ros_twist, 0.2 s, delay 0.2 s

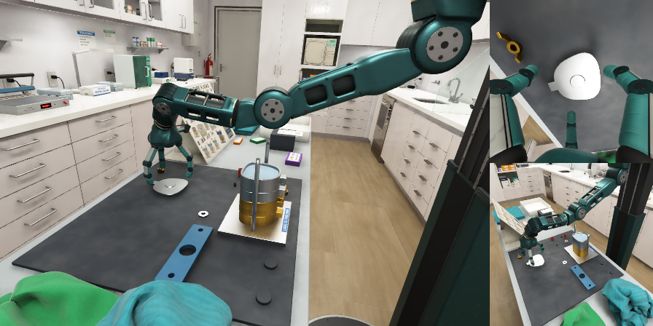R 696 47 939, 0 0 -100, -73 68 0, 113, tips 0 -65 153, 56 32 152, -56 32 152. Base. Camera 253 690 1287, 27 -89 -38, -95 -31 5

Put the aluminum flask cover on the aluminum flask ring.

twist: {linear: {x: -0.012, y: 0.006, z: -0.067}, angular: {x: 0.00, y: 0.00, z: -0.07}}
gripper: {position: 0.110}
thumb: {thumb_x: 0.000, thumb_y: 0.000, thumb_z: 0.000}
index: {index_x: 0.000, index_y: 0.000, index_z: 0.000}
middle: {middle_x: 0.000, middle_y: 0.000, middle_z: 0.000}
cmd_vel: {linear: {x: 0.000, y: 0.000}, angular: {z: 0.00}}
